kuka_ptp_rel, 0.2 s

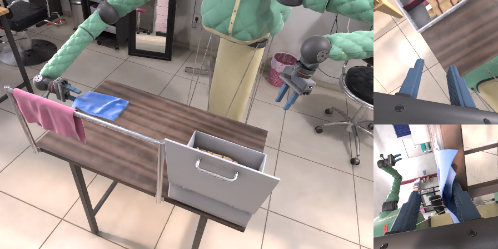R joints 44 43 -63 49 150 -100 -28, 760 -400 784, -28 96 -7, 2 -7 -100, 48. L joints 84 96 -91 138 82 -73 14, 487 457 1071, 17 -9 -98, -49 -87 0, 36. Torso joints 781. Camera 1330 587 1653, -62 -38 -69, -60 80 10

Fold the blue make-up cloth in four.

R: PTP_REL {A1 0.01, A2 -0.11, A3 -0.01, A4 -0.24, A5 -0.08, A6 -0.05, A7 -0.04}
R: GRIP(44.6)
